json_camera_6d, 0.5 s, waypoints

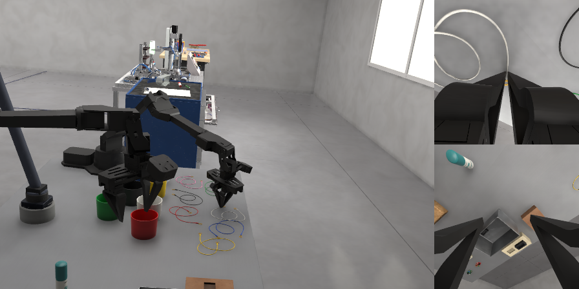R -176 144 912, -2 96 27, 64 -20 74, 66. L 18 208 1483, -7 92 38, -64 -33 69, 2. Camera 649, 9 -95 -30
{"right": {"position": [-0.176, 0.144, 0.912], "rotation": [-0.767, -0.191, 0.612, 0.641, -0.199, 0.742], "gripper": 0.066}, "left": {"position": [0.018, 0.208, 1.483], "rotation": [-0.765, 0.197, -0.613, -0.641, -0.328, 0.694], "gripper": 0.002}}

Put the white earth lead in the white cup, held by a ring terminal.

{"right": {"position": [-0.176, 0.144, 0.912], "rotation": [-0.768, -0.191, 0.612, 0.641, -0.199, 0.742], "gripper": 0.066}, "left": {"position": [0.040, 0.038, 1.413], "rotation": [-0.812, 0.314, -0.493, -0.506, 0.044, 0.862], "gripper": 0.000}}
